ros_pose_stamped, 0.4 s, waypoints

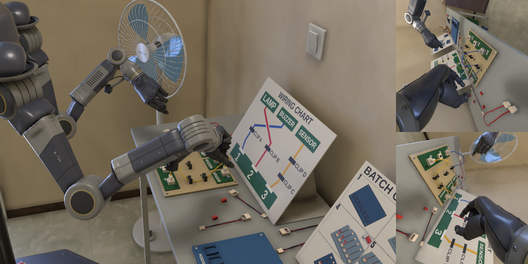R 596 -293 161, 67 -1 -74, 1 100 0, 12, tips 15 28 124, 15 67 125, 6 44 74, -10 40 66, -21 39 60. L 515 116 137, 69 0 -72, 0 100 0, 8, tips 16 -29 124, 16 -61 125, 6 -44 74, -10 -40 65, -21 -39 59. Base. Camera 210 -1249 814, 26 84 -48, 96 -30 1
right_pose: {position: {x: 0.5963, y: -0.2933, z: 0.1611}, orientation: {x: 0.005, y: 0.934, z: -0.002, w: 0.358}}
right_gripper: {position: 0.0124}
right_thumb: {thumb_x: 0.0153, thumb_y: 0.0277, thumb_z: 0.1241}
right_index: {index_x: 0.0153, index_y: 0.0665, index_z: 0.1248}
right_middle: {middle_x: 0.0063, middle_y: 0.0437, middle_z: 0.0741}
right_ring: {ring_x: -0.0099, ring_y: 0.0402, ring_z: 0.0661}
right_little: {little_x: -0.0212, little_y: 0.0390, little_z: 0.0596}
left_pose: {position: {x: 0.5154, y: 0.1162, z: 0.1369}, orientation: {x: 0.002, y: 0.928, z: 0.002, w: 0.373}}
left_gripper: {position: 0.0080}
left_thumb: {thumb_x: 0.0156, thumb_y: -0.0295, thumb_z: 0.1236}
left_index: {index_x: 0.0158, index_y: -0.0614, index_z: 0.1249}
left_middle: {middle_x: 0.0063, middle_y: -0.0435, middle_z: 0.0739}
left_ring: {ring_x: -0.0100, ring_y: -0.0402, ring_z: 0.0653}
left_little: {little_x: -0.0209, little_y: -0.0392, little_z: 0.0591}
base: {forward: 0.0000, left: 0.0000, turn_left: 0.000}

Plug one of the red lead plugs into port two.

right_pose: {position: {x: 0.5734, y: -0.1791, z: 0.1833}, orientation: {x: 0.005, y: 0.932, z: -0.001, w: 0.362}}
right_gripper: {position: 0.0000}
right_thumb: {thumb_x: 0.0164, thumb_y: 0.0427, thumb_z: 0.1209}
right_index: {index_x: 0.0174, index_y: 0.0530, index_z: 0.1217}
right_middle: {middle_x: 0.0064, middle_y: 0.0431, middle_z: 0.0708}
right_ring: {ring_x: -0.0099, ring_y: 0.0401, ring_z: 0.0625}
right_little: {little_x: -0.0202, little_y: 0.0390, little_z: 0.0565}
left_pose: {position: {x: 0.5185, y: 0.1896, z: 0.0759}, orientation: {x: -0.014, y: 0.911, z: 0.007, w: 0.411}}
left_gripper: {position: 0.0102}
left_thumb: {thumb_x: 0.0146, thumb_y: -0.0285, thumb_z: 0.1246}
left_index: {index_x: 0.0148, index_y: -0.0644, index_z: 0.1259}
left_ring: {ring_x: -0.0100, ring_y: -0.0402, ring_z: 0.0663}
left_little: {little_x: -0.0209, little_y: -0.0392, little_z: 0.0601}
base: {forward: 0.0000, left: -0.0001, turn_left: 0.000}
